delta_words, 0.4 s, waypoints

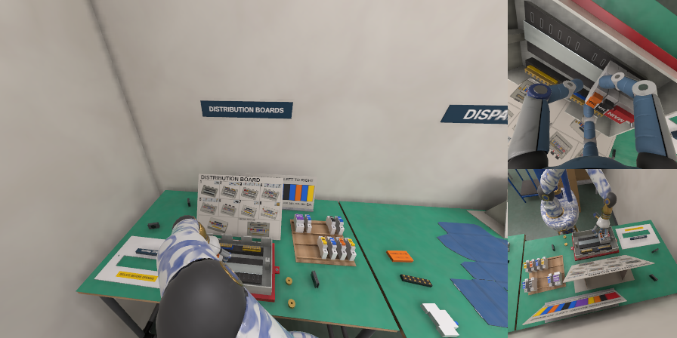R -136 637 387, 24 95 21, -97 21 15, 40, tips 0 -24 144, 24 5 141, -32 11 146. Base. Camera 720, 0 51 86, 100 0 0

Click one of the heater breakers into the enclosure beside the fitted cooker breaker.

R right 3 up 2 away 3 tipright 1 open 24t500484502i513512506m497507500 B500500500
